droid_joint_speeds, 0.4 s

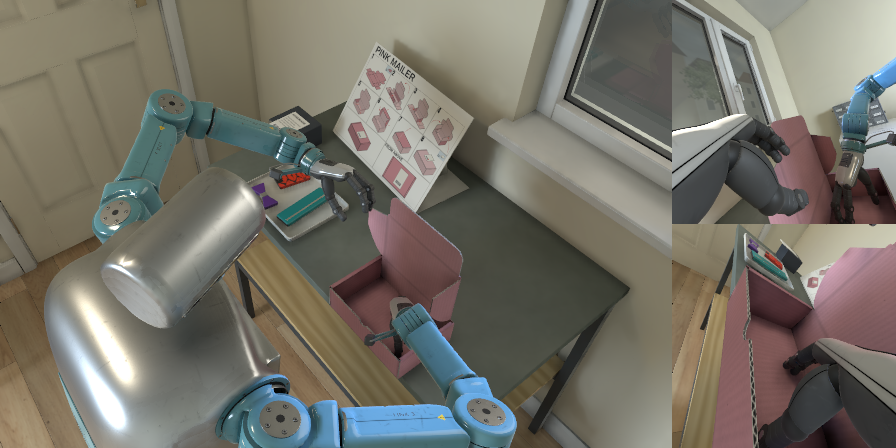R joints 85 35 -106 103 50 -36 35, 487 -58 16, 2 1 -100, 62 78 2, 94, tips 15 -6 124, 21 102 125, 4 104 125. L joints 108 54 -124 90 21 45 86, 520 148 220, -7 -74 -66, -49 61 -63, 50, tips 15 -14 124, 21 -79 125, 4 -79 125. Torso joints 283. Base. Camera -59 -551 1173, 41 54 -74, 80 -61 0

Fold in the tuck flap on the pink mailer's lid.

[0.00, 0.00, 0.00, 0.00, 0.00, 0.00, 0.00, 0.03, 0.000, 0.000, 0.000, 0.000, 0.000, 0.000, 0.000, 0.003, 0.000, -0.28, -0.37, 0.15, -0.66, 0.41, 0.43, 0.52, 0.48, 0.000, 0.000, 0.000, 0.000, 0.000, 0.000, 0.000, 0.000, 0.000, 0.000, 0.000, 0.000, 0.000]
